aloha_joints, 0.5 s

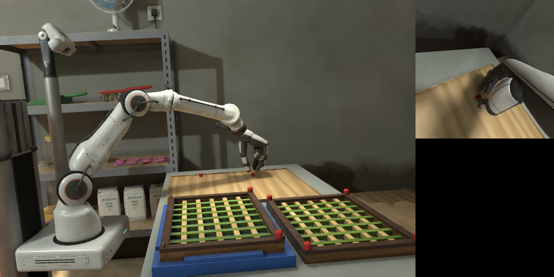R joints -31 35 71 -7 43 -19, 707 432 812, 1 0 -100, 81 59 1, 24, tips 22 44 177, 34 89 178, 9 89 178, -14 57 94, -30 55 84. Torso joints 291. Base. Camera 593 -1077 1171, -6 99 -14, 100 5 -6
[-0.548, 0.614, 1.234, -0.113, 0.742, -0.328, 0.17, 0.022, 0.044, 0.177, 0.034, 0.089, 0.178, 0.009, 0.089, 0.178, -0.014, 0.057, 0.094, -0.030, 0.055, 0.084, 0.291, 0.000, 0.000, 0.000]

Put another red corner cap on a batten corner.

[-0.549, 0.629, 1.268, -0.103, 0.686, -0.303, 0.17, 0.021, 0.043, 0.177, 0.034, 0.089, 0.178, 0.009, 0.089, 0.177, -0.014, 0.057, 0.094, -0.031, 0.056, 0.084, 0.291, 0.000, 0.000, 0.000]
